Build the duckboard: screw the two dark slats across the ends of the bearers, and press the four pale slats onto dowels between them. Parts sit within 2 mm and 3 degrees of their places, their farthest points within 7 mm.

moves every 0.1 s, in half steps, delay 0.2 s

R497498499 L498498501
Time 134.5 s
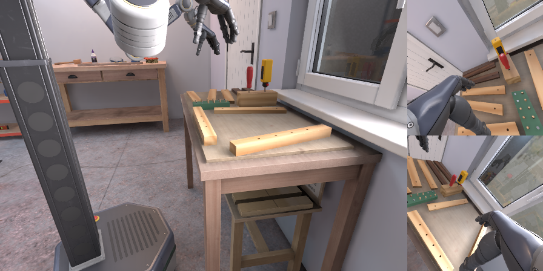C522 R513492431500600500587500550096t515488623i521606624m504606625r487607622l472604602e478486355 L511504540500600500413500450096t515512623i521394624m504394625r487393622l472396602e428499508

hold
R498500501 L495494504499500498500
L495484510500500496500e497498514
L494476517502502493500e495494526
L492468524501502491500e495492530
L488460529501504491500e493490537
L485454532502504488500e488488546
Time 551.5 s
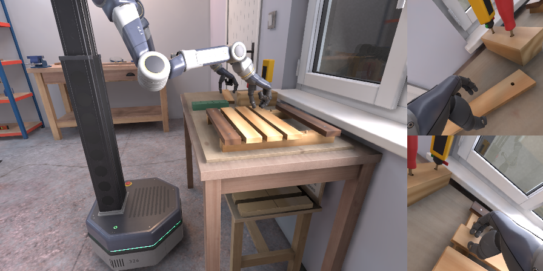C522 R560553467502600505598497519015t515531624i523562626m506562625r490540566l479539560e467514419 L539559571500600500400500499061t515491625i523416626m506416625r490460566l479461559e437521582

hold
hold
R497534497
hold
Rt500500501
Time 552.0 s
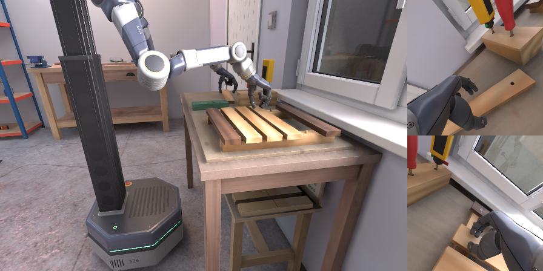C522 R560553467501600505598498519016t515531624i523562626m506562625r490540566l479539560e468514419 L539559571500600500400500499061t515491625i523416626m506416625r490460566l479461559e437521582

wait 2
R497514499t500490501i500509500m500509501 L506512498t500496500i500504500m501505500
R499492498503500501500t500479500i500518500m500517500 L507524497
R500464496513500501500t500466499i500524500m500524500 L504526499i500505500m500505500
R498438494527500502500m500523499e496490480 L497522499t500496500i500505500m500505500
R492428497533500502500t500491499i500510499m500511499e498488479 L493514498t500501500i500505500m500505500
R493428498534500504500t500502500m500503500 L496510500i500505500m500505500
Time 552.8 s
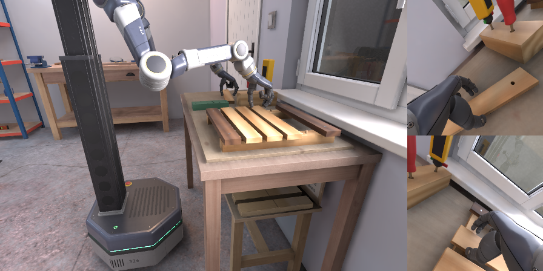C522 R561549467499599512598499519060t515507625i524583626m506582625r490540566l479539560e468513417 L541564571500600500400500499053t515488625i523420626m506421626r490460566l479461559e437521581

R496434501535498506500i500501500 Li500505500m500502500
R497436503535498506500 Li500505500m500500499
R494438507534498504500 Li500506500m500499500
R491438510534498504500 Li500506500
R491438514535500506500 Lt500496500i500502500m500501500
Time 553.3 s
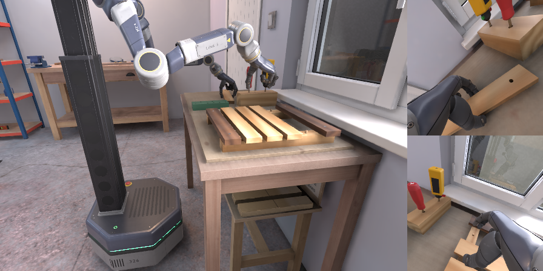C522 R559530468495590543598496519069t515505624i524588626m506589625r490540566l479539560e467511414 L540566570500600500400500499048t515489625i523427626m506425625r490460566l479461559e437521581

R488440518535500506500e502498499 L496496500t500488499i500504499m500505499r500500498l500499499
R485444523535498506500e498502501 L497484499t501481498i499507498m500508498r500500497l501500497
R485446527536498505500e498506507 L500464500497500499500t501480497i499510497m500508498
R483450533536498505500 L499442503487500499500t501479497i499514497m499510498r500500497l501500497
R480454536534500504500 L497426503475500497500r500500497e507486523
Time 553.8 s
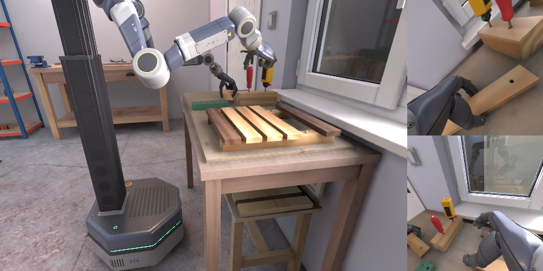C522 R556512474491570570598495518069t515505624i524588626m506589625r490540566l479539560e467512415 L540563570500600500400500499044t515486625i524428626m507428625r490460564l479461557e437521581

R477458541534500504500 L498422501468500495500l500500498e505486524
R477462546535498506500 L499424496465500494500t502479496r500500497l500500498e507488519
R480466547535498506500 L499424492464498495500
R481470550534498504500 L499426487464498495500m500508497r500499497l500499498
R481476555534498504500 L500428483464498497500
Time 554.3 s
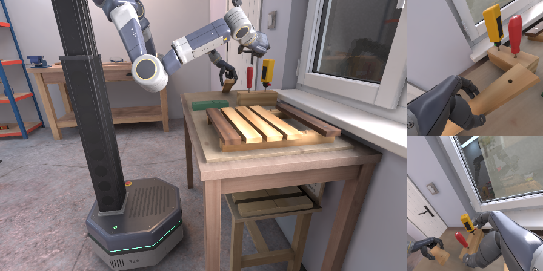C522 R551499488487540591598493517069t515505624i524588626m506589625r490540566l479539560e464517421 L540541568504595470400504498043t515487624i525429626m506429625r490460559l479461554e438518586

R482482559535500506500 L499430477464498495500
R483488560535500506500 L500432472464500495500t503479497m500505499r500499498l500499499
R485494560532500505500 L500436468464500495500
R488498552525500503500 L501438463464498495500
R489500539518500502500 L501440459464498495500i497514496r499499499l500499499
